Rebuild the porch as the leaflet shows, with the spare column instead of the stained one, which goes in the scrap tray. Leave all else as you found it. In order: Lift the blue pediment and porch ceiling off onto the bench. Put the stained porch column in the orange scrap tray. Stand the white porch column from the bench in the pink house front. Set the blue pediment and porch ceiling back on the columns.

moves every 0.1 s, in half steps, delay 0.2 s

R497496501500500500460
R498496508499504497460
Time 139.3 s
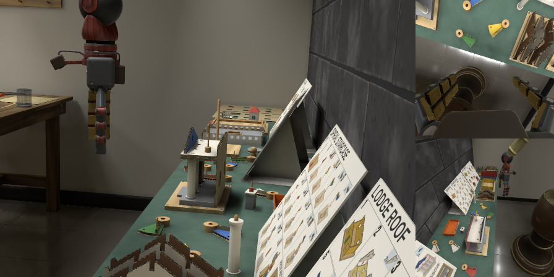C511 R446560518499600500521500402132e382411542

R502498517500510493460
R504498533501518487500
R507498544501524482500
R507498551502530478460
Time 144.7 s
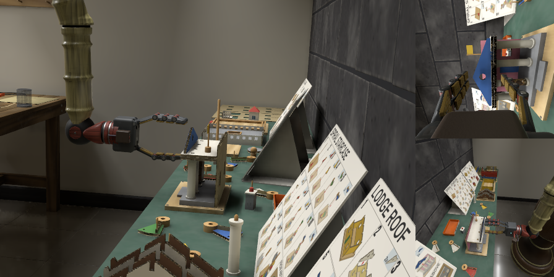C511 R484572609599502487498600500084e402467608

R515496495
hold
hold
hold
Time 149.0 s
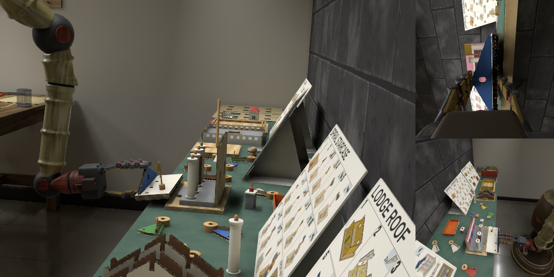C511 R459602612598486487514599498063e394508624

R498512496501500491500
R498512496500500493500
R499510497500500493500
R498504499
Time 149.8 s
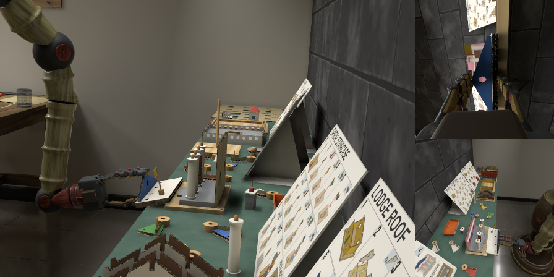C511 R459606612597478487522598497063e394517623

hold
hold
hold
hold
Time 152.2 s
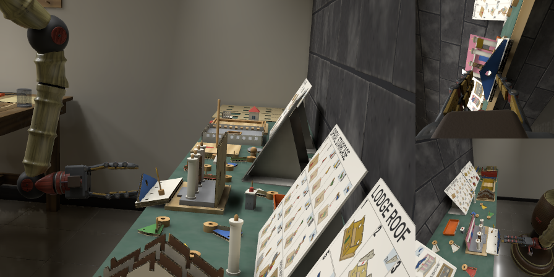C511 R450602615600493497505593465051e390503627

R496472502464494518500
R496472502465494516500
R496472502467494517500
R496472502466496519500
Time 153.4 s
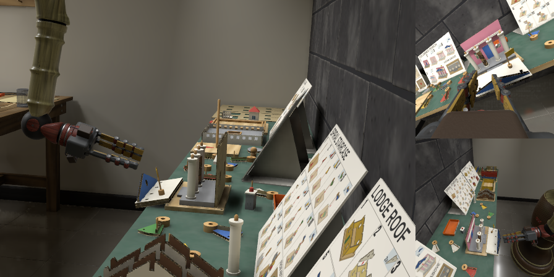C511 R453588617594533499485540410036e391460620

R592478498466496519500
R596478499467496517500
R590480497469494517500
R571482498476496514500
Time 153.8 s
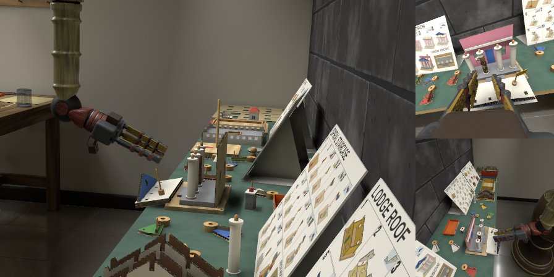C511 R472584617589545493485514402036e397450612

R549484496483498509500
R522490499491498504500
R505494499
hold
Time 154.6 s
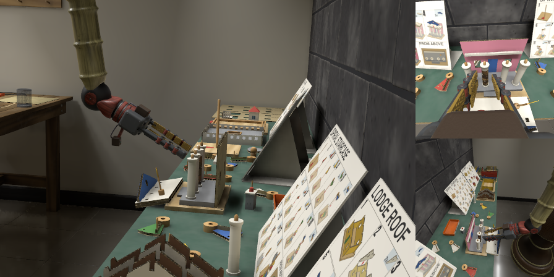C511 R484582617586550489487500401036e401447609

R536518494
R532516493
R526512495
R516506496
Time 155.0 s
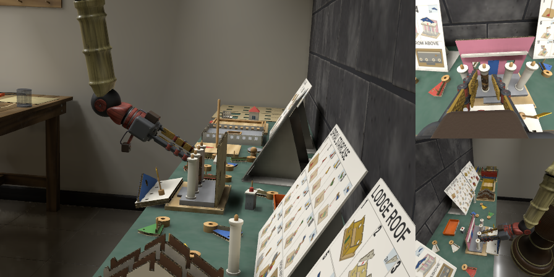C511 R492587616586550488487500401036e406452608

hold
hold
hold
hold
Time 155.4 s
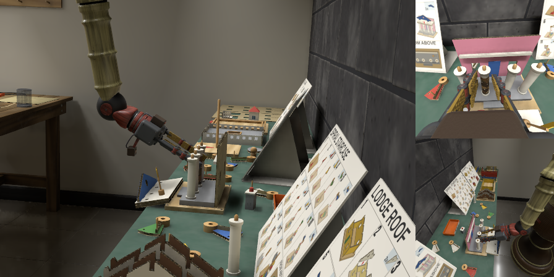C511 R494588616586550489487500401036e407453607

R499496497500500500475
hold
hold
hold
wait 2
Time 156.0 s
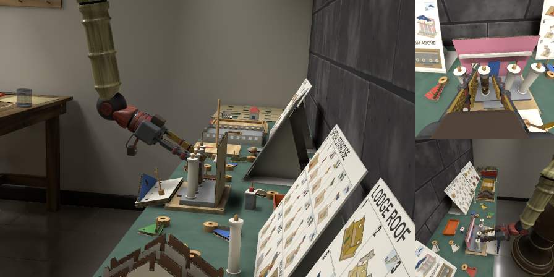C511 R494588615586550489487500401032e407453607

hold
hold
hold
hold
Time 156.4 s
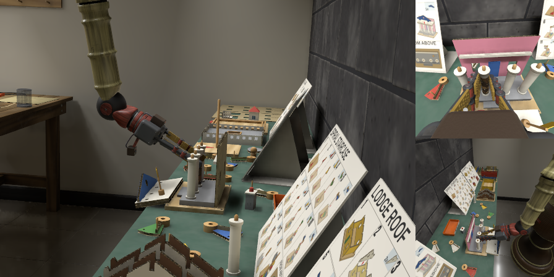C511 R494588615586550489487500401020e407453607

hold
R498486496
R497476498
R497466498
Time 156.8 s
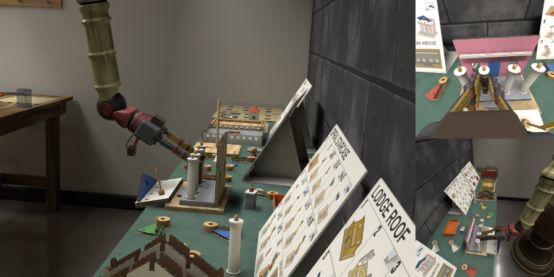C511 R494588616586550489487500401017e407453607

R497460498
R498454496
R498452496503500499500
R501448494509504501500
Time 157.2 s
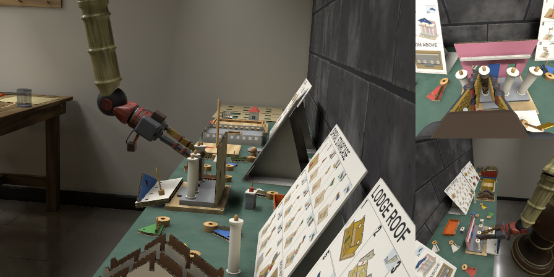C511 R494584616586550489487500401018e405448606

R503458488514506504500
R512450484522510506500
R515438479528512507500
R512426475533514508500
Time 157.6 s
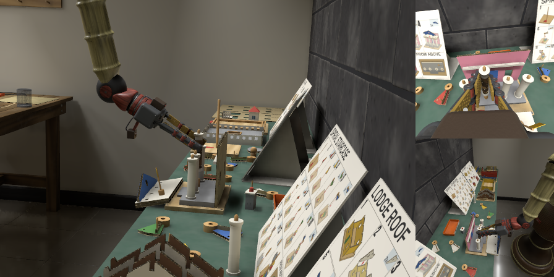C511 R494575614585552490484507402017e401440601

R510422471534514509500
R513420470534516509500
R516424470534516509500
R521434468534518509500
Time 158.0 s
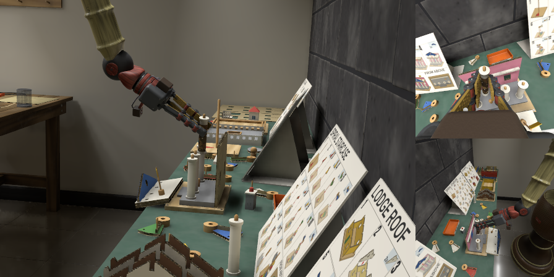C511 R497560609581558494473528408017e394426590

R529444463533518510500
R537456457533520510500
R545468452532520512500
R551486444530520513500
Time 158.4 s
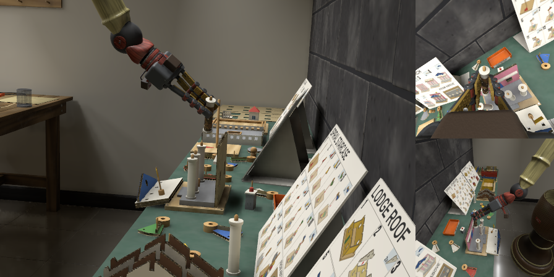C511 R502548603576565499460547421017e389419581

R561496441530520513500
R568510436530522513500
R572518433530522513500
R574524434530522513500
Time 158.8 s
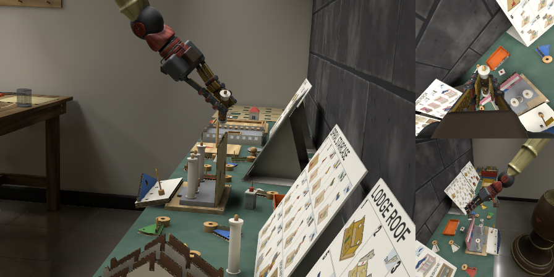C511 R514546592570571503444557440017e396421574

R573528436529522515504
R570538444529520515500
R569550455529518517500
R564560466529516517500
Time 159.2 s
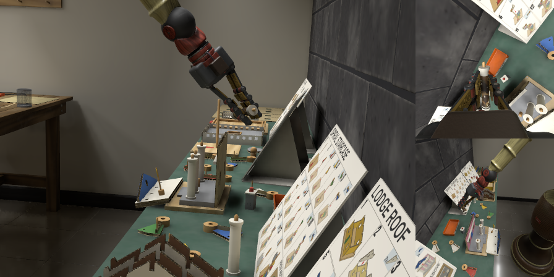C511 R530552579563577508430561462015e411428566

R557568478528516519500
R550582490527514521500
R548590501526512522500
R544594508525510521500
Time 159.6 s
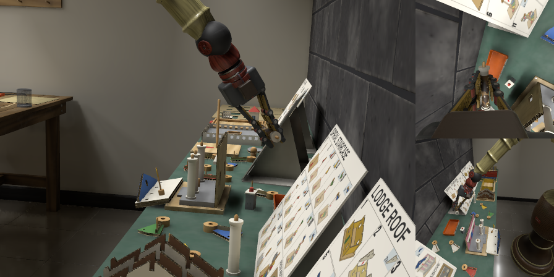C511 R543566572552583518418555484015e426445560

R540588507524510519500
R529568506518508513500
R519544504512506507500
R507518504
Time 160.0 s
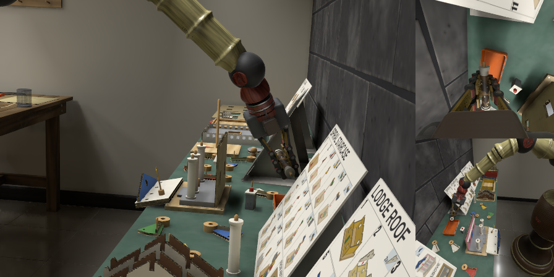C511 R553586573540587529409542499015e437468556

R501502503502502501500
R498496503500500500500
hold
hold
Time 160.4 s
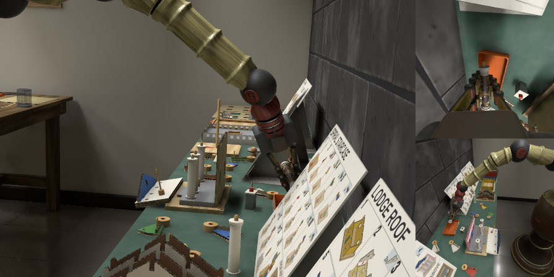C511 R555590573538587532408540502015e439472556

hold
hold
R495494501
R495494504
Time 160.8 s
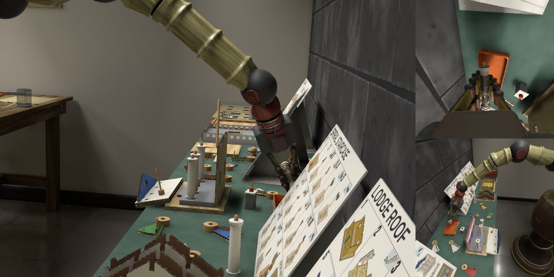C511 R555590574538587532408540502015e439473556

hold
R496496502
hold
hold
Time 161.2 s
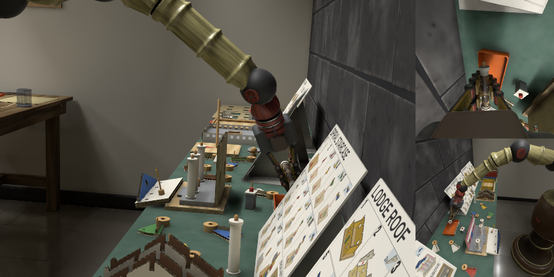C511 R554590574538587532408540502015e439472556

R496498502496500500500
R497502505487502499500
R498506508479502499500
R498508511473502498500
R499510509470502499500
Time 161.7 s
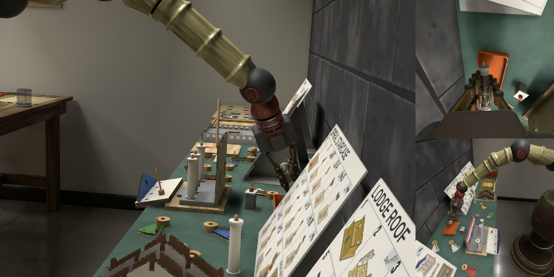C511 R554591575539589525408540499015e439472559

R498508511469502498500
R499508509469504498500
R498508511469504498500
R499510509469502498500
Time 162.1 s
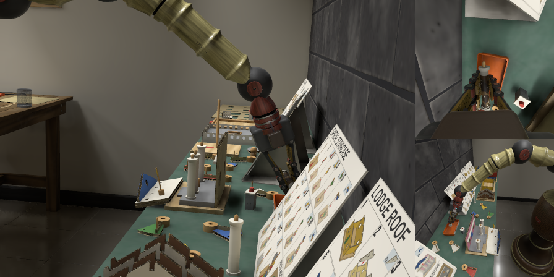C511 R555594576540592506409540492015e439472567

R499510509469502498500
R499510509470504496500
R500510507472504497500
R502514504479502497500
